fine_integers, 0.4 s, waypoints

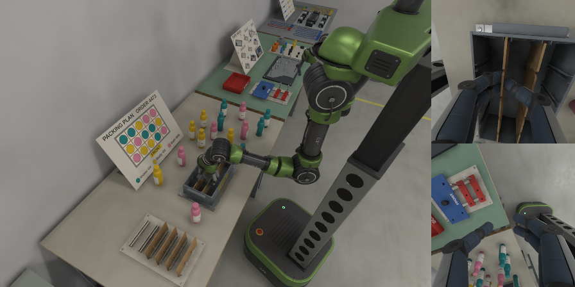R 441 -421 248, 0 0 -100, -100 -6 0, 34, tips 0 -26 145, 12 25 147, -12 25 147. L 340 428 71, -12 -4 -99, 94 32 -13, 0, tips 0 8 144, 12 -7 146, -12 -6 146. Base. Camera -145 913 1018, 48 -51 -71, -69 -72 4
44116,-42131,24836,22838,-21510,-14,3367,0,-2571,14524,1152,2506,14669,-1151,2507,14669,34022,42820,7149,-17812,-24890,1630,0,0,762,14434,1152,-664,14622,-1152,-625,14634,0,0,0

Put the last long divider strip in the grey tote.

44115,-42105,24848,22830,-21503,1,3417,0,-2596,14530,1152,2616,14681,-1151,2616,14681,33976,42781,6308,-17819,-24896,1600,34,0,779,14438,1151,-666,14620,-1151,-626,14634,0,-15,-1
